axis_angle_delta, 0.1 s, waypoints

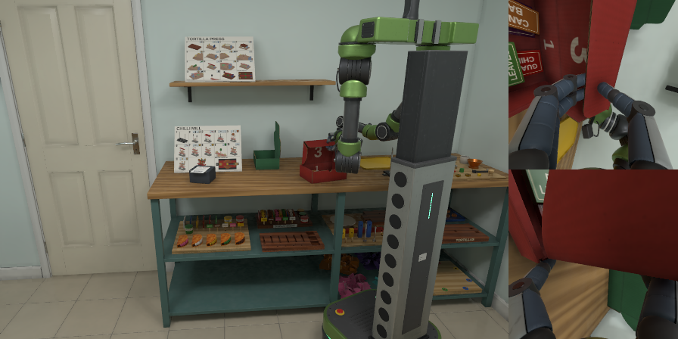R 610 -76 989, -1 81 -59, 13 58 80, 108, tips 0 -64 145, 12 61 147, -12 61 147. L 538 -41 1077, 87 -8 -48, 48 -4 88, 10, tips 0 15 144, 12 -12 146, -12 -13 146. Base. Camera -1032 1237 1542, 85 -43 -30, -45 -89 -1

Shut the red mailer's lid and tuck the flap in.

right position: -1.1 0.2 -0.1; rotation: -0.22 -0.80 0.56 9.8; gripper: 10.8; thumb: 0.0 0.1 0.1; index: 0.0 0.0 0.0; middle: 0.0 0.0 0.0
left position: -3.0 0.2 -2.9; rotation: 0.11 0.99 -0.01 2.7; gripper: 2.9; thumb: 0.0 1.1 0.0; index: 0.0 -1.3 0.0; middle: 0.0 -1.3 0.0
base: 0.0 -0.1 0.0
